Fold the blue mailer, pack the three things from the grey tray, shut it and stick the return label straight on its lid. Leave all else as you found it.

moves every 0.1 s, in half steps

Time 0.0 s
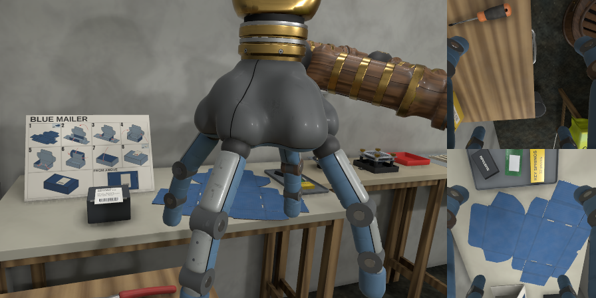C514 R545549562500600500449500414195t500390679i609500679m500609679r391500679e648493575 L509546323500600500550500586195t500610679i610500679m500390679r390500679e531498422

R502498499 L502498499
R502496499 L502496499
R502486499e493492498 L502488499e501492504
R504474499e493478498 L502476499e501480504
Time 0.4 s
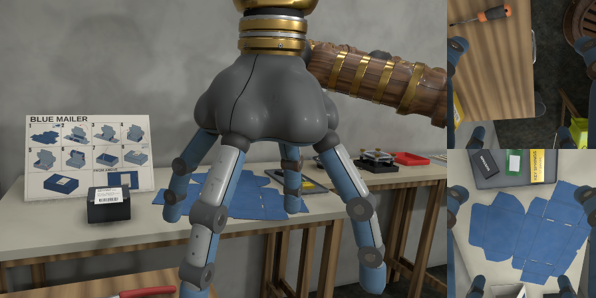C514 R545547563500600500449500414195t500390679i609500679m500609679r391500679e648492575 L509544324500600500550500586195t500610679i610500679m500390679r390500679e531497422

R503464497e493468498 L503464497e501468502
R503456497e490464497 L503454497e501462502
R502446499e490458495 L502446499e501458502
R502450499e490460497 L502452499e501462504
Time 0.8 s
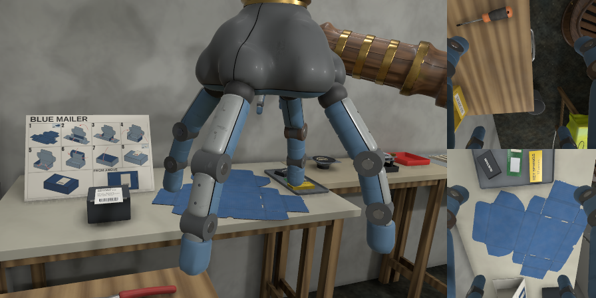C514 R545537562500600500449500414195t500390679i609500679m500609679r391500679e648483574 L509534323500600500550500586195t500610679i610500679m500390679r390500679e531488422

R502454499e490462497 L502456499e501462504
R502458499e492462496 L502458499e501462502
R502460499e493464498 L502460499e501466504
R504460499e493464498 L504460499e501464504
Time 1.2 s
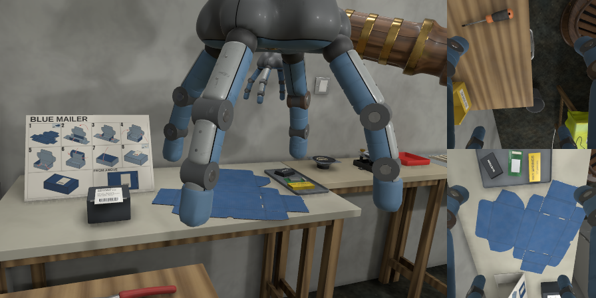C514 R545528562500600500449500414195t500390679i609500679m500609679r391500679e648474574 L509525323500600500550500586195t500610679i610500679m500390679r390500679e531478422

R504460499e493466498 L504462499e501466504
R504460499e490466497 L502460499e501466502
R501460497e490466497 L502462499e501468502
R501460497e490466497 L502460499e501466504
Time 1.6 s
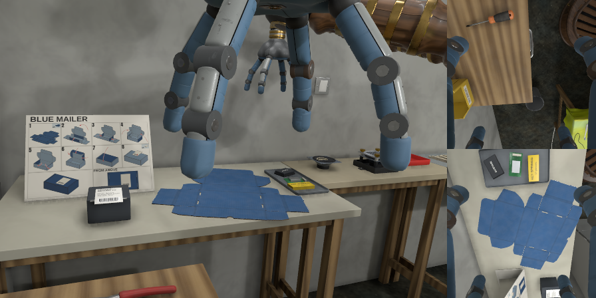C514 R545519562500600500449500414195t500390679i609500679m500609679r391500679e648466574 L509517324500600500550500586195t500610679i610500679m500390679r390500679e531470422

R502464499e491468499 L502464499e501468504
R504462499e493466498 L501462497e501466504
R504462499e493466498 L504462499e501466502
R504460499e490466497 L504460499e501466504
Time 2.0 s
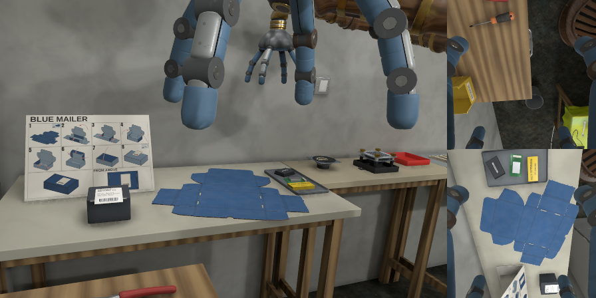C514 R545511562500600500449500414195t500390679i609500679m500609679r391500679e648457574 L510508324500600500550500586195t500610679i610500679m500390679r390500679e531461422

R502460499e490466497 L502462499e501468504
R502462499e490468497 L502464499e501468504
R501470497e491470499 L502470499e500472504
R503480497e491478499 L503480497e500480504
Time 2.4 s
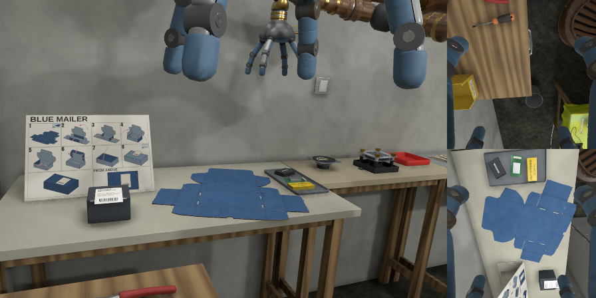C514 R545504562500600500449500414195t500390679i609500679m500609679r391500679e648449574 L509501324500600500550500586195t500610679i610500679m500390679r390500679e531454422

hold
hold
L502498499
R502496499
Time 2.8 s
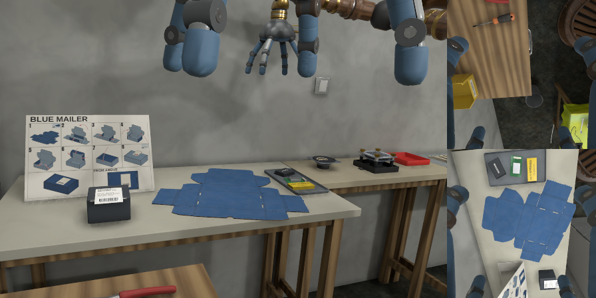C514 R545504562500600500449500414195t500390679i609500679m500609679r391500679e648448575 L509501323500600500550500586195t500610679i610500679m500390679r390500679e531452422

hold
B500501499
B501506494
B504516484
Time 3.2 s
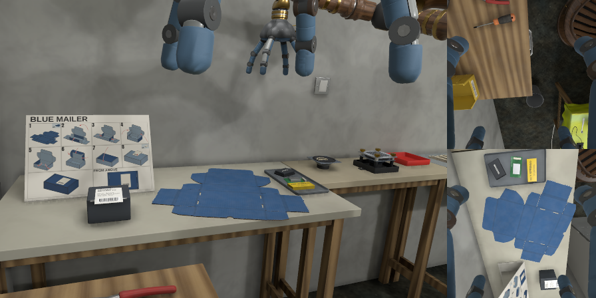C514 R546504563500600500448500414195t500390679i609500679m500609679r391500679e649448574 L508501325500600500552500586195t500610679i610500679m500390679r390500679e531452422

B507527473
B509537463
B511546455
B513552448
